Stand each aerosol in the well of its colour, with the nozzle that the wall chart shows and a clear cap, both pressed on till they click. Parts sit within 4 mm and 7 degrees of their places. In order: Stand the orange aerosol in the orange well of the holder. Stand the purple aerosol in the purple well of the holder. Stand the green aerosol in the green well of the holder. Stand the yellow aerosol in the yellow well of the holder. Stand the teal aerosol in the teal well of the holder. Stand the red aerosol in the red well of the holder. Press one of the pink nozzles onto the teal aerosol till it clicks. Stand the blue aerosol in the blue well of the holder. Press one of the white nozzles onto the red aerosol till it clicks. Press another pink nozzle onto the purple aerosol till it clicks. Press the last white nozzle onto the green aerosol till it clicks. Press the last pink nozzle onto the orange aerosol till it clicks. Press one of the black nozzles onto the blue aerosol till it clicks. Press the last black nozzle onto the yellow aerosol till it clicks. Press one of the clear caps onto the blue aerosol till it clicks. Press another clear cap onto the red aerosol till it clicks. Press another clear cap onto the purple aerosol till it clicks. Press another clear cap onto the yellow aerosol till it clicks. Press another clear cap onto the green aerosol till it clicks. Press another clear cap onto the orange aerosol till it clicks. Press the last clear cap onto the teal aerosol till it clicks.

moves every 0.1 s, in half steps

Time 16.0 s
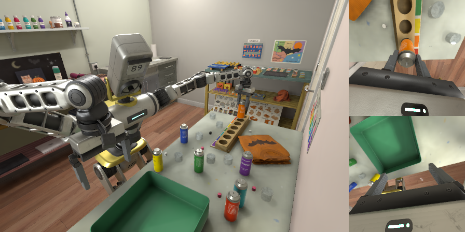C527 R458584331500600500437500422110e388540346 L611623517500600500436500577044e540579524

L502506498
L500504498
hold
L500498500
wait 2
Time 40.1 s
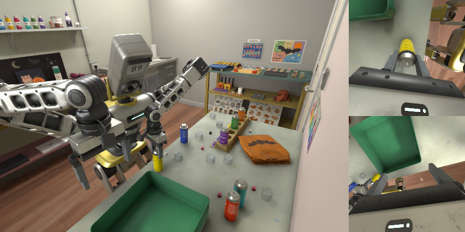C527 R458584331500600500437500422110e388540346 L478636412500600500436500577044e528545448

hold
L500496500
L504480502e498488516
L512460505
L531440515
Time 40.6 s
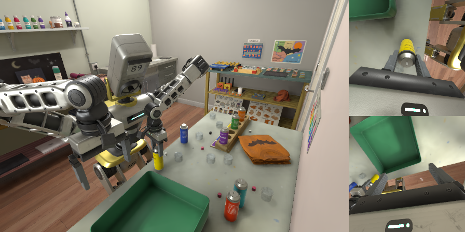C527 R458584331500600500437500422110e388540346 L479632412500600500436500577044e529543452

L552428527
L567430539
L576440544
L584450548
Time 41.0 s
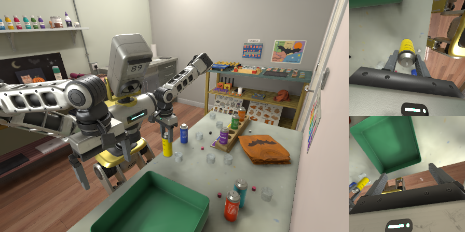C527 R458584331500600500437500422110e388540346 L490619419500600500436500577044e537544473

L587456551e523528611
L587462553e514532606
L587464553
L589468555
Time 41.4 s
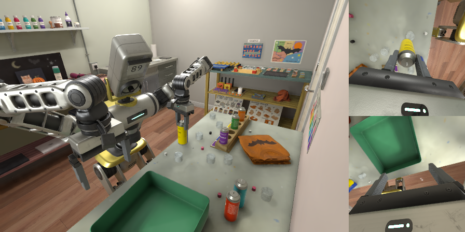C527 R458584331500600500437500422110e388540346 L511609431499600500436500577044e541552497

L591472555
L589474557e495546574
L589476559e489542567
L591476559
